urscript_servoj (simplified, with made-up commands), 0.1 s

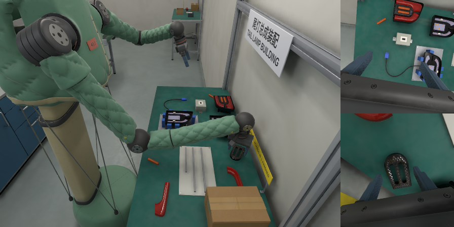R joints 27 -3 -2 81 5 -103 -57, 854 -159 841, 6 12 -99, -88 47 0, 72. L joints 23 61 -24 136 56 -96 -135, 596 337 1122, 35 -4 -93, -10 -99 0, 110. Torso joints 853. Base. Camera 537 -925 1616, -3 81 -58, 100 4 0
right: servoj([0.4661, -0.0506, -0.0431, 1.4117, 0.0941, -1.7986, -0.9924])
right: rq_move(87)
left: servoj([0.4072, 1.0628, -0.4254, 2.3757, 0.9779, -1.6668, -2.3487])
left: rq_move(0)
set_torso([0.853])
set_base([0.000, 0.000, 0.0000])

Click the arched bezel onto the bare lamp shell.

right: servoj([0.4606, -0.0498, -0.0452, 1.3966, 0.0945, -1.7770, -0.9925])
set_base([0.000, 0.000, -0.0002])
